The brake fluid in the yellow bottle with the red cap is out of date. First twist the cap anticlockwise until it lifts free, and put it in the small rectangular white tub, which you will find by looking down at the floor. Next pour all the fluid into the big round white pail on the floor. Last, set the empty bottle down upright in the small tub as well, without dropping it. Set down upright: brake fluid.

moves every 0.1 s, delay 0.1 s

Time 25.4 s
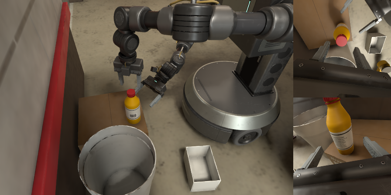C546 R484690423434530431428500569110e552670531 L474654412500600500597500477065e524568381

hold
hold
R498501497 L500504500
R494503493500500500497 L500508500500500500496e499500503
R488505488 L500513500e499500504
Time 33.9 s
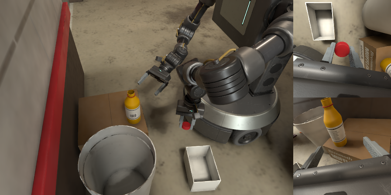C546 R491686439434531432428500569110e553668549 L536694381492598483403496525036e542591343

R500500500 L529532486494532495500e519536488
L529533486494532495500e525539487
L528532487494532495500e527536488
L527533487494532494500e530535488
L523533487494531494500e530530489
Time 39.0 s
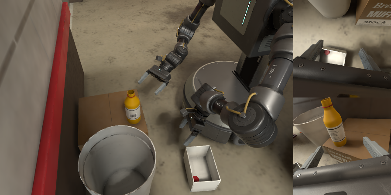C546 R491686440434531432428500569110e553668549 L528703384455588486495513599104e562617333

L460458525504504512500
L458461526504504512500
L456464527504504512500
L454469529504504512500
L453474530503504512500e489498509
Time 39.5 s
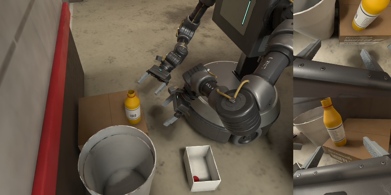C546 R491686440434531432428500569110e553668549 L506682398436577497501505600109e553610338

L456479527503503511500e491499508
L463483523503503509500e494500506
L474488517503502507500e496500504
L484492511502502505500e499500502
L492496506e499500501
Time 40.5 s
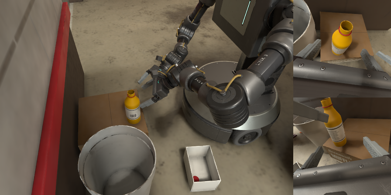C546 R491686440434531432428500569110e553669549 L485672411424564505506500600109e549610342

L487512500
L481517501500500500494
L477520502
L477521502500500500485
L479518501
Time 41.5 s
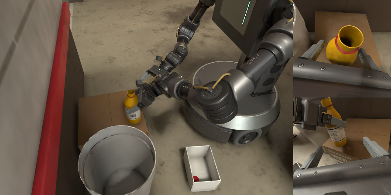C546 R491686440434531432428500569110e553669549 L469686412423564504506500600094e544615349

hold
L500500500500500500468
hold
hold
hold
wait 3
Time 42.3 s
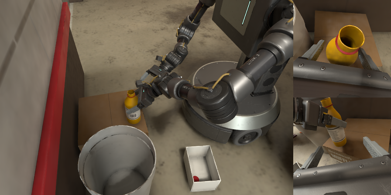C546 R491686440434531432428500569110e553669549 L469686412423564504506500600086e544615350

hold
hold
hold
hold
L500500500500500500490
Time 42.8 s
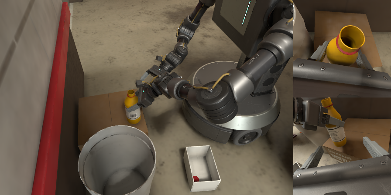C546 R491686440434531432428500569110e553669549 L469686412423564504506500600070e544615349

hold
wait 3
L501496501
L501492501500501500500
L499484499501500500500
L497479496502499500500
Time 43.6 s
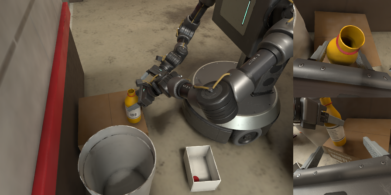C546 R491686440434531432428500569110e553669549 L470684412424565505506500600070e544615349

L495472490505496501500
L492468483509494501500
L488465475512492501500e510482481
L485464469515490501500
L484463465517488501500
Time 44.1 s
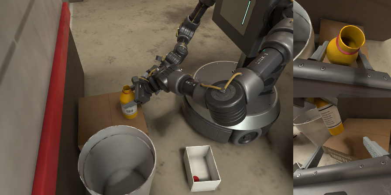C546 R491686440434531432428500569110e553668549 L465668404423563507496485599070e547608342

L484465464517488500500
L483467464517488500500
L483470463517488500500
L482477461518488501500
L482485460517488501500
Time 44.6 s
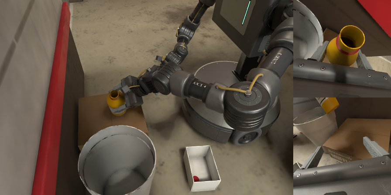C546 R491686440434531432428500569110e553668549 L456652384421561510475454585070e555601332

L483495462515490500500
L485500466513492500500
L489502475510494500500
L493502484506496500500
L496500492503497500500
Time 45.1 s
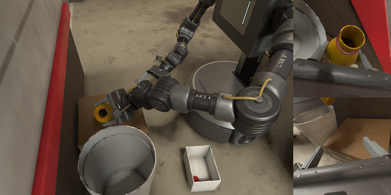C546 R491686440434531432428500569110e553668549 L448650367420559512463436567070e559602329

hold
L501499501501500500500
hold
hold
L500500500502499501500
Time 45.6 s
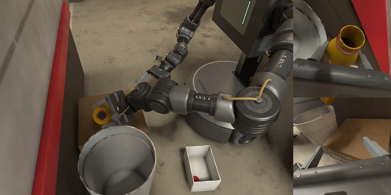C546 R491686440434531432428500569110e553668549 L447651366420559512462435565070e559602329

L500503500505498501500
L500507500508495500500
L499509500510493501500e502508501
L499510500513492502500
L499513499515491502500
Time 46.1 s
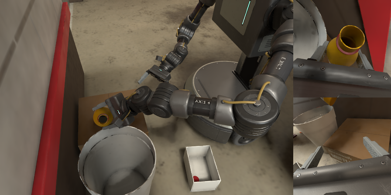C546 R491686440434531432428500569110e553668549 L447654366418556513458427554070e560605330

L498514499516491502500
L497513500515491502500
L497512500514492503500
L497511500513493503500
L498509500512494503500
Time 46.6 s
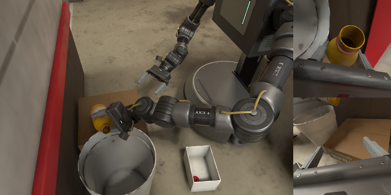C546 R491686440434531432428500569110e553668549 L445662365414549514455414525070e562614331

L498506501511495503500
L498504500509495503500
L498504500508496502500
L498503501507497502500
L498502501508497502500
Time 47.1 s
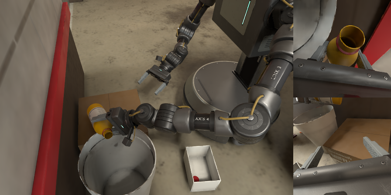C546 R491686440434531432428500569110e553668549 L444665365411544514457410505070e564621334

L498503500508497502500
L499503500508497502500
L499502500508497502500
L498502499508496502500
L498502499507497502500
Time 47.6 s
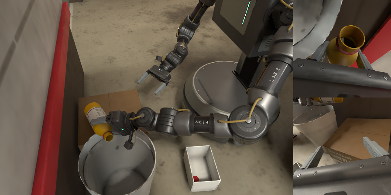C546 R491686440434531432428500569110e553668549 L443667365409539514460409490070e565625335

L499502500508497502500
L499501500508497502500
L499501500508497502500
L499500499508497503500
L499501498508498503500
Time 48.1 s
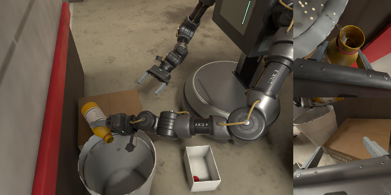C546 R491686440434531432428500569110e553668549 L442668365407534514464410475070e566629337

L499500498507498502500
L500499498507498502500
L500498499508498502500
L499498499508498503500
L499498499507498503500
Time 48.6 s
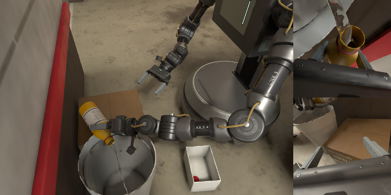C546 R491686440434531432428500569110e553668549 L442668364405527515469414460070e567633339

L500499498507498502500e501503501
L500498497508498502500
L500498497508498503500
L501498498507498503500
L501498497506498503500
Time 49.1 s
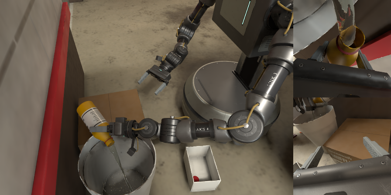C546 R491686440434531432428500569110e553668549 L441668363404522515474419448070e568635340

L501497497507499503500
L501497497507499504500
L501498497507499504500
L501498497506499503500
L501496497507499503500
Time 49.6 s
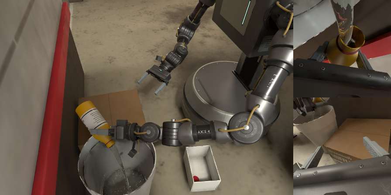C546 R491686440434531432428500569110e553668549 L442667361402514515480425437070e570638342

L501496497507499503500
L502496497507500503500
L502495497506500503500
L502494496507499504500
L502494496507499503500
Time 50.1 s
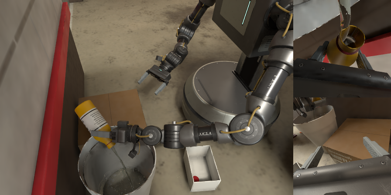C546 R491686440434531432428500569110e553668549 L443665359401507515484432428070e571640343

L502495497507500503500
L501493496507500503500
L501495497506500503500
L501495497505500503500
L501496498504500502500
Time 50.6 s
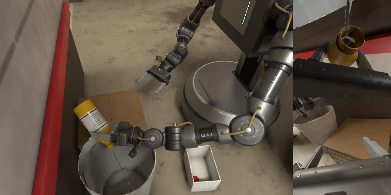C546 R491686440434531432428500569110e553668549 L443662357401500515488441420069e572642344

hold
L501499500501500500500
hold
hold
hold
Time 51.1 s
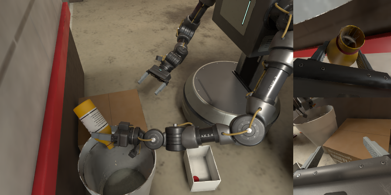C546 R491686440434531432428500569110e553668549 L444661357401498515488443419069e573643344

hold
hold
L499501502497500499500
L499504504492500497500
L498506507486500494500
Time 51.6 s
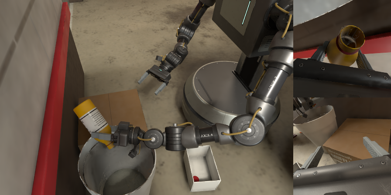C546 R491686440434531432428500569110e553668549 L443662358401500515488441420069e573643344

L496507509481501491500
L496507511476503490500
L497507511472504489500e489476488
L499505510471506489500
L502501508471507490500
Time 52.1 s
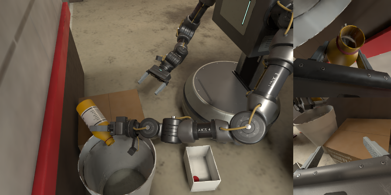C546 R491686440434531432428500569110e553668549 L442665363404522515473416452069e569635340

L509499509472508492500
L517497511473509494500
L528497515475509495500
L539497519477508496500
L548498523479507497500
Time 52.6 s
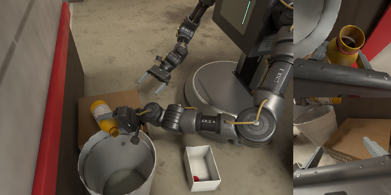C546 R491686440434531432428500569110e553668549 L454665370410542512458409507069e571623330

L554499525480507498500e524493483
L556502523481507498500e524495485
L557505519481507498500e525498488
L556510513481507498500e527501490
L556516506481508498500
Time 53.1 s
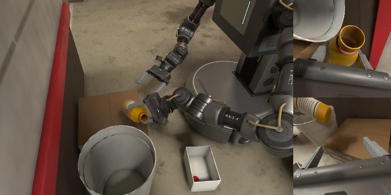C546 R491686440434531432428500569110e553668549 L484667380413549506459421545069e584621323

L557522499481508498500
L556524494481508497500
L556526492481508497500
L557527492481509497500
L556526492481509497500
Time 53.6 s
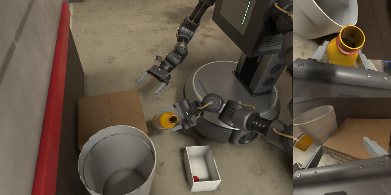C546 R491686440434531432428500569110e553668549 L511678378416554502463441572069e600625320

L556526492481509496500e534509503
L555526492481509496500e531508503
L555527491481510496500e531506504
L552530492481510496500e528507506
L546533493482510495500
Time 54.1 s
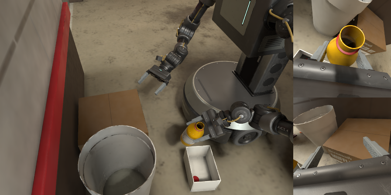C546 R491686440434531432428500569110e553669549 L541693373420560496475473593069e619629321

L535534495484509495500
L523532497486507496500
L512526499490506497500
L505519499494504498500
L501510500
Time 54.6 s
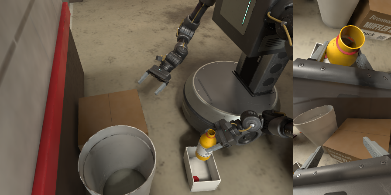C546 R491686440434531432428500569110e553668549 L555709370423564492489499599069e626635325

L500503500499500499500
hold
hold
L500504500
L500511499
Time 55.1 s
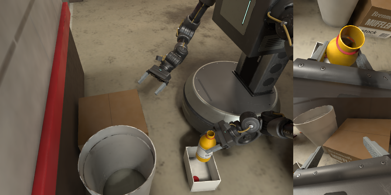C546 R491686440434531432428500569110e553668549 L555710370424564491489500599069e626635326

L500520499
L500528499
L500536499
L500541500e492519514
L500541500e491520515
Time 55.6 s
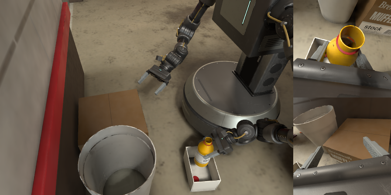C546 R491686440434531432428500569110e553668549 L555725370424564491489500599069e625641329

L500538499
L501531500
L501525500
L500518500
L500512500
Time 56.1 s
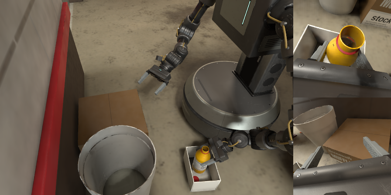C546 R491686440434531432428500569110e553668549 L555743370424564491489500599069e622651339

L500507500
L500504500
L500502500
hold
hold
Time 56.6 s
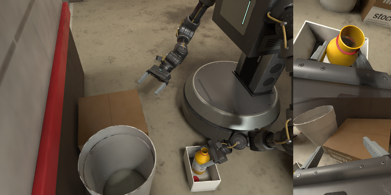C546 R491686440434531432428500569110e553668549 L555745370424564491489500599069e621652340

L500500500
hold
hold
hold
L500500500500500500516
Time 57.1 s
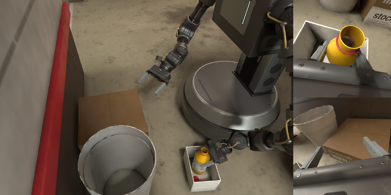C546 R491686440434531432428500569110e553668549 L555745370424564491489500599069e621652340

hold
hold
hold
L501498500
L504495501
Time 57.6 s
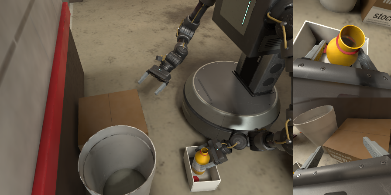C546 R491686440434531432428500569110e553668549 L555745370424564491489500599085e621652340

L509489501
L513481502
L517472502
L521464503
L521458502
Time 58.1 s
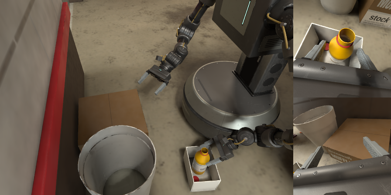C546 R491686440434531432428500569110e553668549 L561735371424564491489500599085e625648336

L519456502
L515454501
L511452501
L507455501e507479487
L505460501e508482490
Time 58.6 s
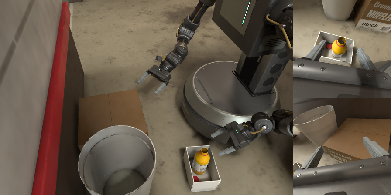C546 R491686440434531432428500569110e553668549 L570709372424565491489500599085e634634326

L503468500e513486494
L501477500e513490497
L500486500e508494498
hold
hold
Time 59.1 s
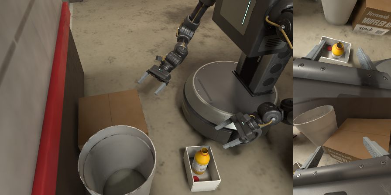C546 R491686440434531432428500569110e553668549 L571698372424564491489500599085e638629324

L500500500
hold
hold
hold
hold
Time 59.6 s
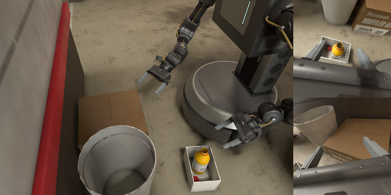C546 R491686440434531432428500569110e553668549 L571698372424564491489500599085e638629324

hold
hold
hold
hold
hold
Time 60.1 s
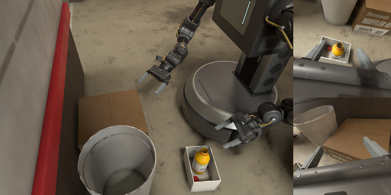C546 R491686440434531432428500569110e553668549 L571698372424564491489500599085e638629324

hold
hold
hold
hold
hold
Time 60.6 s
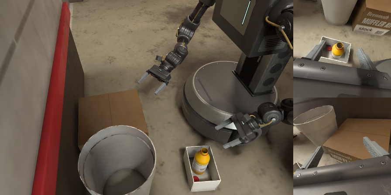C546 R491686440434531432428500569110e553668549 L571698372424564491489500599085e638629324

done
